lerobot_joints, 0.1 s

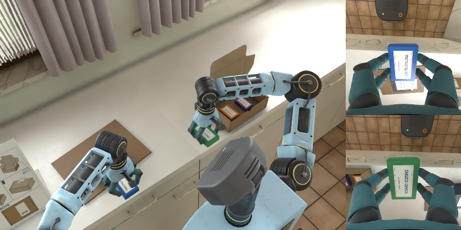R joints 129 50 -106 117 -62 92 152, 388 -165 201, 0 -1 -100, -4 100 -1, 51, tips 19 -33 130, 19 34 131, -19 34 131, -19 -33 131. L joints 136 49 -114 118 -59 89 154, 384 175 202, 0 0 -100, -4 100 0, 49, tips 19 32 131, 19 -33 131, -19 -33 131, -19 32 131. Torso joints 727. Base. Camera -142 291 1119, 56 -34 -76, -57 -82 -5
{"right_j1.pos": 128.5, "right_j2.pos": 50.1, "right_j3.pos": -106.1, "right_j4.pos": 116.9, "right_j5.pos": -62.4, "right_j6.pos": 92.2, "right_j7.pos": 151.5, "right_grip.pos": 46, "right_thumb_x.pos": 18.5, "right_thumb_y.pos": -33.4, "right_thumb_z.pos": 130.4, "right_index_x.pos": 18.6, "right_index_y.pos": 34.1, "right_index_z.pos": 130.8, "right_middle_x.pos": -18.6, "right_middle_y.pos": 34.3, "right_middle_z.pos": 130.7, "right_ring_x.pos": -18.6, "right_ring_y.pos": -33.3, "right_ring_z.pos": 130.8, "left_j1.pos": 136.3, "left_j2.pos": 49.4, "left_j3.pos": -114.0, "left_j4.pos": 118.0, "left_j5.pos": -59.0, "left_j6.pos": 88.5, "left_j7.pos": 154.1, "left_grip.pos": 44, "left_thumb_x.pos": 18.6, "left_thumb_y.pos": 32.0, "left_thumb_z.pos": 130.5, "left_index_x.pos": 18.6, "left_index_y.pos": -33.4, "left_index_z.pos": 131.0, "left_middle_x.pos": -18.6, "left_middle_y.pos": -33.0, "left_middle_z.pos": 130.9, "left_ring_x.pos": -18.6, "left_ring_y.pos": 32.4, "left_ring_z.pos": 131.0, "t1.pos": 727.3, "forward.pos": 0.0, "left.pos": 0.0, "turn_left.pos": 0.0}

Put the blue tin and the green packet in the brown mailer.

{"right_j1.pos": 128.4, "right_j2.pos": 49.7, "right_j3.pos": -106.1, "right_j4.pos": 116.5, "right_j5.pos": -62.4, "right_j6.pos": 92.2, "right_j7.pos": 151.4, "right_grip.pos": 33, "right_thumb_x.pos": 18.5, "right_thumb_y.pos": -19.1, "right_thumb_z.pos": 127.2, "right_index_x.pos": 18.6, "right_index_y.pos": 10.1, "right_index_z.pos": 125.1, "right_middle_x.pos": -18.6, "right_middle_y.pos": 10.4, "right_middle_z.pos": 125.1, "right_ring_x.pos": -18.6, "right_ring_y.pos": -10.9, "right_ring_z.pos": 125.3, "left_j1.pos": 136.2, "left_j2.pos": 49.4, "left_j3.pos": -114.1, "left_j4.pos": 117.7, "left_j5.pos": -59.1, "left_j6.pos": 88.6, "left_j7.pos": 153.8, "left_grip.pos": 31, "left_thumb_x.pos": 18.6, "left_thumb_y.pos": 16.9, "left_thumb_z.pos": 127.8, "left_index_x.pos": 18.6, "left_index_y.pos": -9.3, "left_index_z.pos": 125.2, "left_middle_x.pos": -18.6, "left_middle_y.pos": -9.0, "left_middle_z.pos": 125.1, "left_ring_x.pos": -18.6, "left_ring_y.pos": 9.4, "left_ring_z.pos": 125.4, "t1.pos": 727.4, "forward.pos": -0.2, "left.pos": -38.8, "turn_left.pos": 0.0}
